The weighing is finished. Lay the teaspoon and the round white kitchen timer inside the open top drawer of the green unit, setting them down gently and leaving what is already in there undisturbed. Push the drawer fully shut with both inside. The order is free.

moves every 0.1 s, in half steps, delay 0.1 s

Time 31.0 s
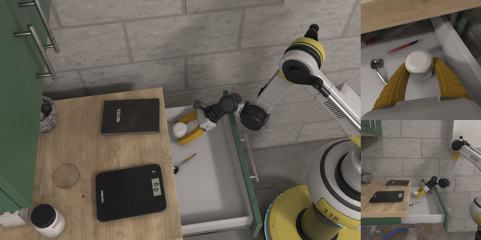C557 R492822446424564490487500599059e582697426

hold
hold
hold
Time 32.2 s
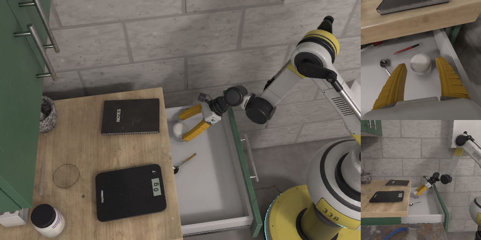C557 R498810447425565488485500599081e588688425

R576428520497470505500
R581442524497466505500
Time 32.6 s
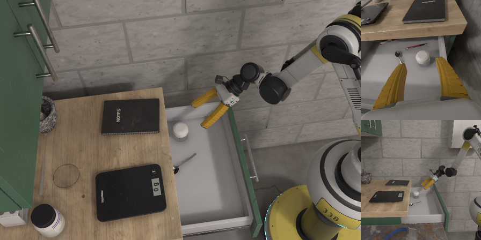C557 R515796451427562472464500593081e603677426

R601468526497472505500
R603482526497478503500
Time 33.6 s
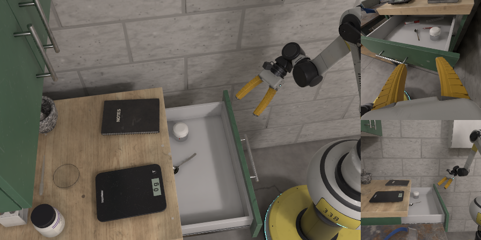C557 R559799462434558452441499580081e623680443

R494548500
R497528499
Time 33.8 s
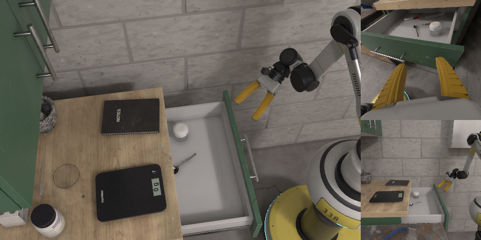C557 R558808462435558452440500580081e620686448

hold
hold
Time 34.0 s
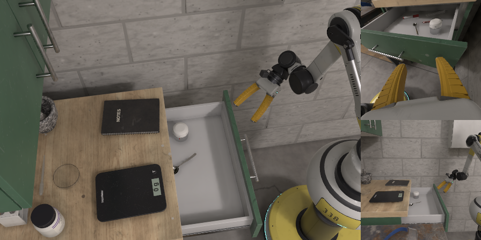C557 R558810462435558451440500580081e619688450

hold
R488508502
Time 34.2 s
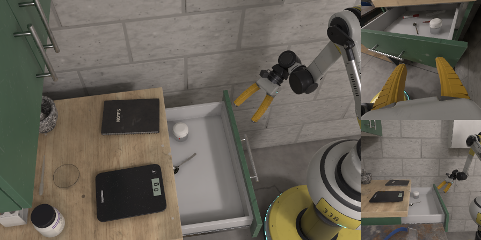C557 R558810462435559451440500580081e619688450

R480514502
R473510500500502500500
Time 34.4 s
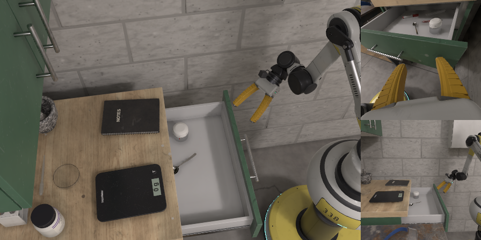C557 R556811462435559451440500580081e618689450

R466502498500506500500
R449500493500510500500
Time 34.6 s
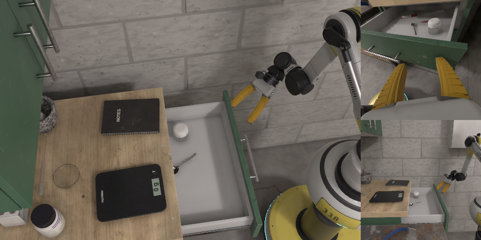C557 R553812462435559452441500581080e616690451

R432500491499512503500
R415500490499514503500
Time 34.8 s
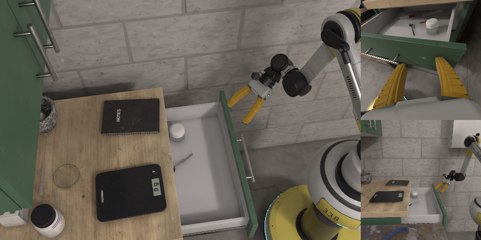C557 R548812461433559455444501583080e614690449

R405500491501516502500
R400500490501518502500
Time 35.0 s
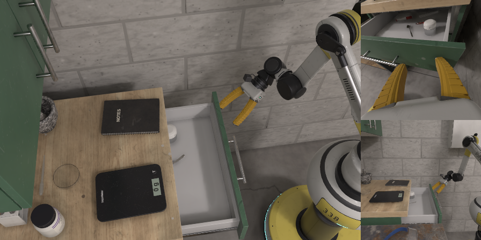C557 R539812460430558458449501586080e610690447

R398500491499520503500
R398500491499520503500
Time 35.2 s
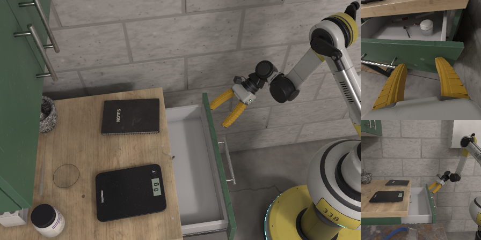C557 R528812459428558463455500589079e605691445

R400500490501518502500
R402500490501518504500
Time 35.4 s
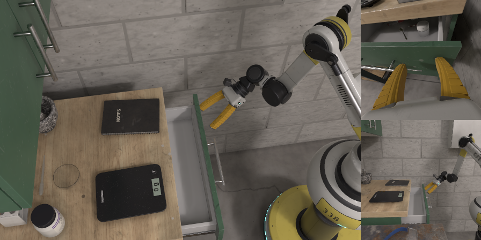C557 R517812458425558468461501592080e600691441

R402500490501518504500
R402500490499518503500
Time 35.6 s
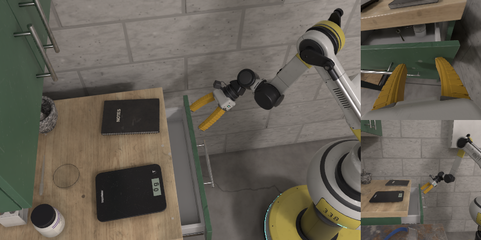C557 R507812457423557473467500594080e595692438

R403500487499518503500
R408500488501518502500
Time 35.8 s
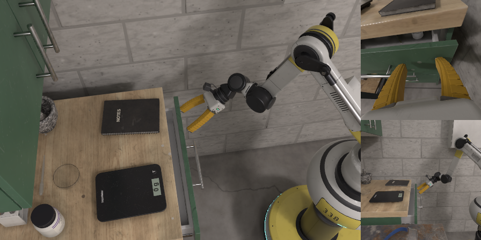C557 R496812456421557478474501596080e591694435

R417500489501516502500
R430500491501512502500
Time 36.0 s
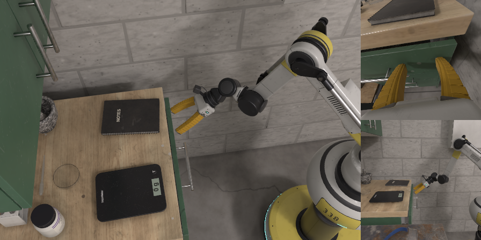C557 R487812454420557483480501598080e587695431

R441500494501510502500
R456500495501508502500
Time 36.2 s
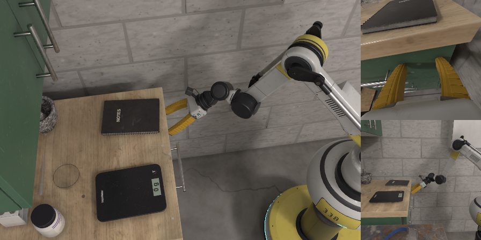C557 R480812454419557487484501599080e584696428

R472500497501506502500
R487500498
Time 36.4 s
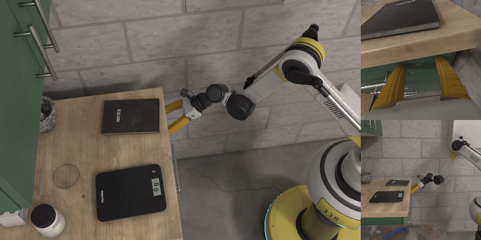C557 R475812453418556489487501599081e582697427

hold
R500500500
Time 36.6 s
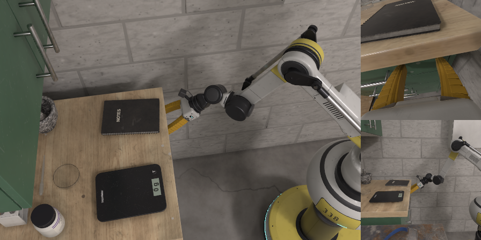C557 R474812453418556490488500599081e581698426

hold
hold
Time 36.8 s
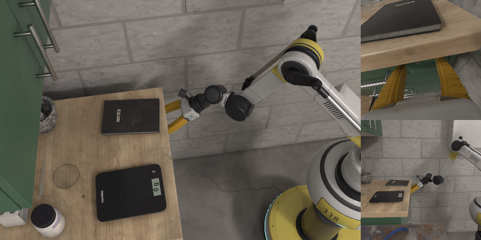C557 R474812453418556490488500599081e581698426

hold
R517488501
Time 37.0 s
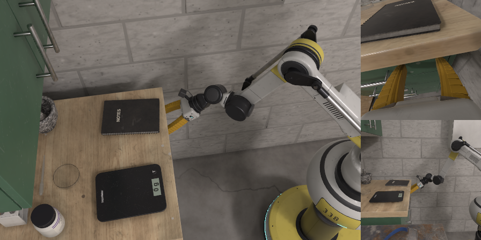C557 R474812453418556490488500599081e581698426

R535476505
R553464508
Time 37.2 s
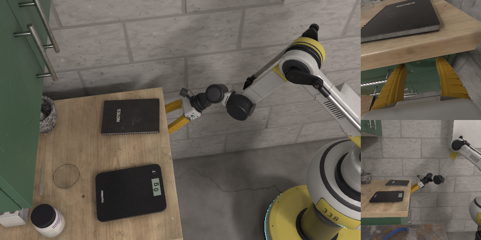C557 R477810453418556490488500599081e582696426

R564456509
R570448509
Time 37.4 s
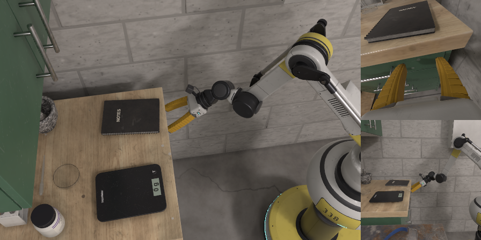C557 R483806454418556490488500599081e585692426

R566448510
R556454509
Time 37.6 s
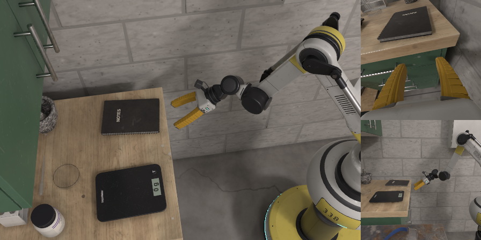C557 R491800455418556490488500599081e591686426

R549460507
R535470503
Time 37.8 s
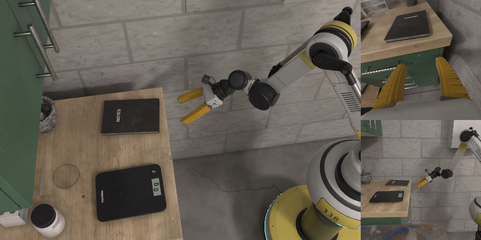C557 R497795456418556490488500599081e596681425

R524480503
R511490501
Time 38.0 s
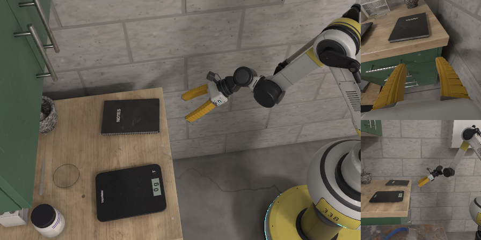C557 R500792456418556490488500599081e600678424

R504496501
hold
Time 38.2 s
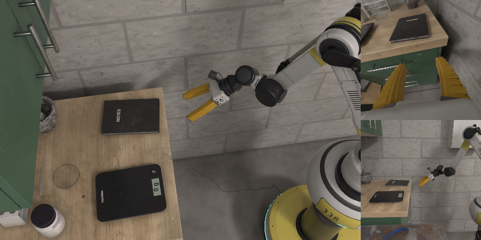C557 R501791456418556490488500599081e602677423

hold
hold
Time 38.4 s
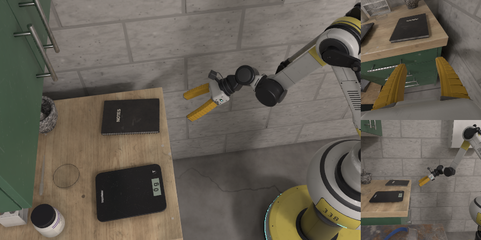C557 R501791456418556490488500599081e602676423

hold
hold
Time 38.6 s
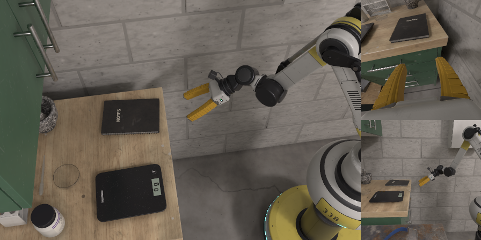C557 R501791456418556490488500599081e602677423

hold
hold
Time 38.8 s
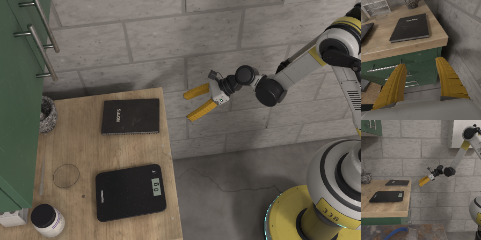C557 R501791456418556490488500599081e602677423

hold
hold
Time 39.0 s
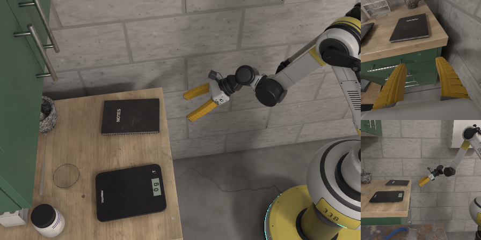C557 R501791456418556490488500599081e602677423

done
